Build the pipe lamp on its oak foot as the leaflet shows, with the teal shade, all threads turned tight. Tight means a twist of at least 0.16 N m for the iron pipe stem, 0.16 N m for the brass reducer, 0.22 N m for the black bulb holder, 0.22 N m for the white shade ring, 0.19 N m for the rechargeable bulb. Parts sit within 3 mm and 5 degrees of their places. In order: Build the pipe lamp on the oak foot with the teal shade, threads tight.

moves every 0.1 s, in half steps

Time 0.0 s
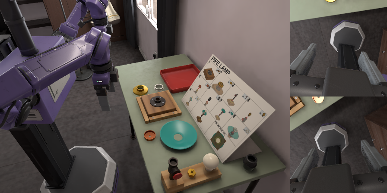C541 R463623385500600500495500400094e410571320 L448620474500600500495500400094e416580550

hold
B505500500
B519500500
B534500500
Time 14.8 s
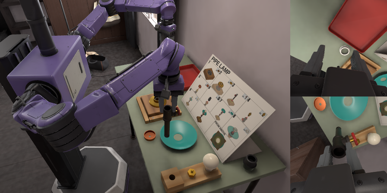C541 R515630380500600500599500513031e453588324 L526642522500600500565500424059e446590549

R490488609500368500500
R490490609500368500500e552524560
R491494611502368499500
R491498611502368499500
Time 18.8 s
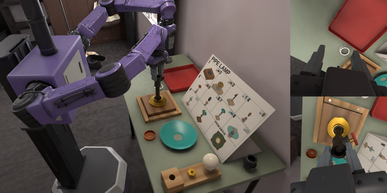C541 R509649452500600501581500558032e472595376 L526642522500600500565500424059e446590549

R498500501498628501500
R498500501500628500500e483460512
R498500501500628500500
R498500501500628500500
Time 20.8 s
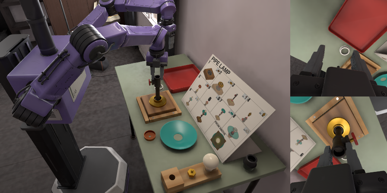C541 R509649452500600500401500513031e456571391 L526642522500600500565500424059e446590549

hold
hold
R500498500500494500515
R500496500500482500500
R497494499500448500500e514508481
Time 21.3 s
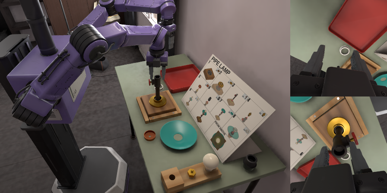C541 R509648452500600500400500509046e456571391 L526642522500600500565500424059e446590549

R497494499500414500500
R500496500500388500500
R500500500500376500500e530528470
R500500500500372500500
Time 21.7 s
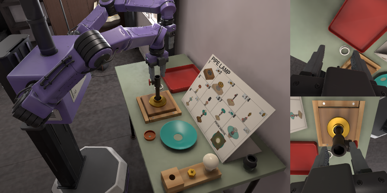C541 R509648452501600500416501445046e460574386 L526642522500600500565500424059e446590549

R500500500500372500500
R500500500500372500500e528534475
R498500501498372501500
R499500498498372501500e527540482
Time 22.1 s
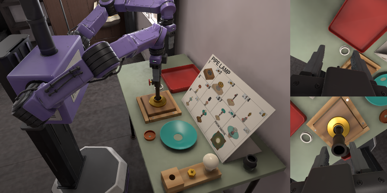C541 R509647452500600500487500401046e465581381 L526642522500600500565500424059e446590549

R500500500500372500500
R500500500500372500500e523542482
R500500500500372500500
R499502498500372500500e520544487
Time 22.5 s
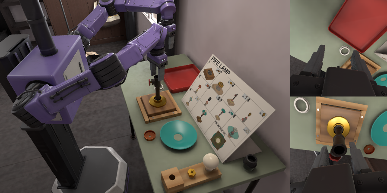C541 R509647452500600500566500425046e470588378 L526642522500600500565500424059e446590549

R500500500500372500500
R500500500500372500500e517546493
R500500500499372498500
R500502500499372498500e513544499
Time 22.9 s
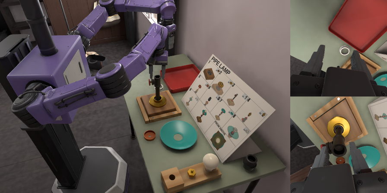C541 R509647452500600500600500501046e473596376 L526642522500600500565500424059e446590549

R500500500499372498500
R500500500500372500500e510546502
R499500498500370500500
R499500498500370500500e508546508
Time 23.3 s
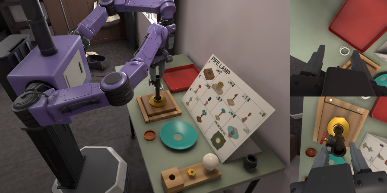C541 R509648452500600501564500576046e475605376 L526642522500600500565500424059e446590549

R500500500499372498500
R498500501500372500500e504548514
R500500500500372500500
R500502500500372500500e502544514
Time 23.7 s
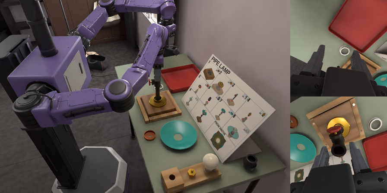C541 R509647452500600500484500599046e475613378 L526642522500600500565500424059e446590549

R500500500499372498500
R500502500499372498500e499522507
R498504501500372500500e499510503
R498506501500372500500e500506500
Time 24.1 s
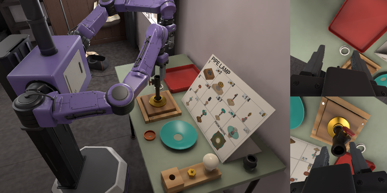C541 R509648452500600500415500553046e475618379 L526642522500600500565500424059e446590549

R500506500500378500500
R499504498500418500500
R500500500500464500500
hold
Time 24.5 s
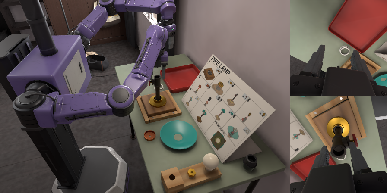C541 R509649452500600500400500498046e475620380 L526642522500600500565500424059e446590549

hold
hold
R499500498500500500480
hold
hold
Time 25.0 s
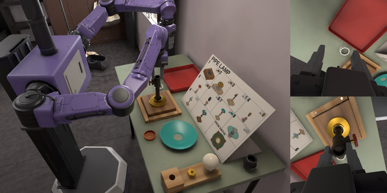C541 R509649452500600500400500498032e475620380 L526642522500600500565500424059e446590549

hold
R499500498500526500500
R500500500500572500492e501482493
R500500500500610500500
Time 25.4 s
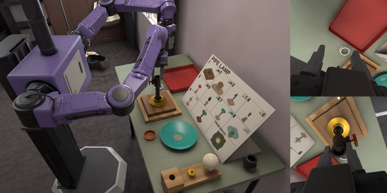C541 R509649452500600500401500517032e475619379 L526642522500600500565500424059e446590549

R499500498500626500500
R499500498500628500500e501456487
R500500500500628500500
R500500500500628500500e498460494
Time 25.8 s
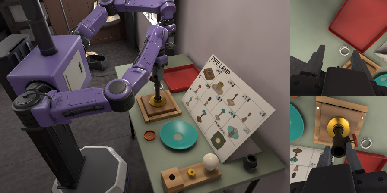C541 R509649452500600500447500585032e475610377 L526642522500600500565500424059e446590549

R499500498500628500500
R498500501500630500500e494458496
R498500501498630501500
R498500501498628501500e491460504
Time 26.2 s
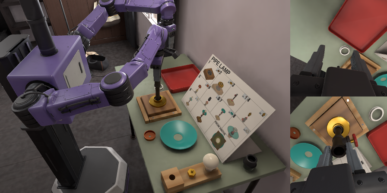C541 R509649452500600501530499595032e474602376 L526642522500600500565500424059e446590549

R498500501498628501500
R498500501500628500500e489458505
R500500500500628500500
R500500500500628500500e486460508
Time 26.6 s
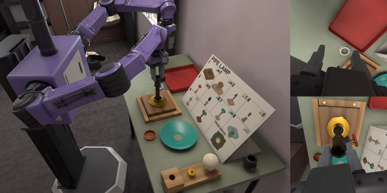C541 R509649452500600500592500540032e472594376 L526642522500600500565500424059e446590549

R500500500500630500500
R500500500500630500500e483462512
R500500500500628500500
R500500500500628500500e480464515
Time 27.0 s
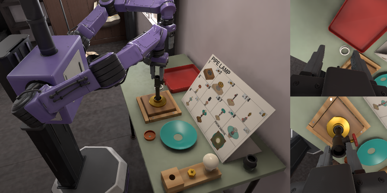C541 R509649452500600500590500457032e469586379 L526642522500600500565500424059e446590549

R500500500500628500500
R500500500500628500500e477464518
R500500500500628500500
R500500500499628498500e473468524
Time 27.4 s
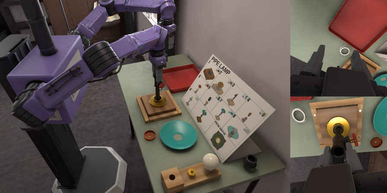C541 R509649452499600500526501403032e464579382 L526642522500600500565500424059e446590549

R500500500499628498500
R500500500499628498500
R500500500500630500504e471474530
R500500500500630500500
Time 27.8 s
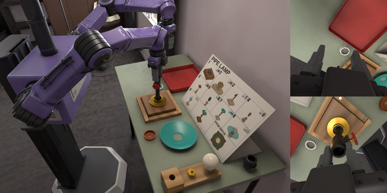C541 R509649452500600500444500417031e459573388 L526642522500600500565500424059e446590549

R500500500500628500500e481486521
R500500500500628500500e491494510
R500500500500628500500e497498503
R500500500500602500500e499498503
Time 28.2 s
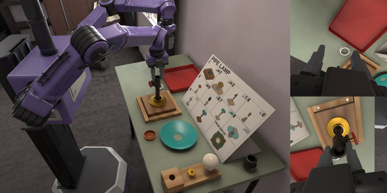C541 R509649452500600500401500488031e456571391 L526642522500600500565500424059e446590549

R500500500500558500500
hold
hold
hold
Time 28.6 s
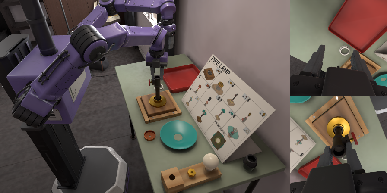C541 R509649452500600500401500514031e456571391 L526642522500600500565500424059e446590549

R500498500500494500515
R500498500500482500500
R499496498500448500500
R499494498500414500500e522516475
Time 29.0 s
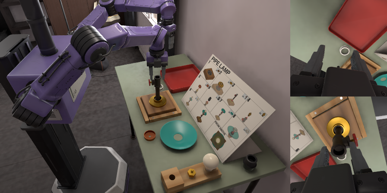C541 R509649452500600500400500492046e456571390 L526642522500600500565500424059e446590549

R499494498500388500500
R500496500500376500500e530528470
R500500500498372501500
R500500500500372500500e530534474
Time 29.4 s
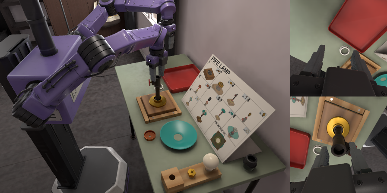C541 R509648452500600500438500422046e462576385 L526642522500600500565500424059e446590549

R500500500500372500500
R500500500500372500500e527536476
R499500498500372500500
R500500500500372500500e524540481
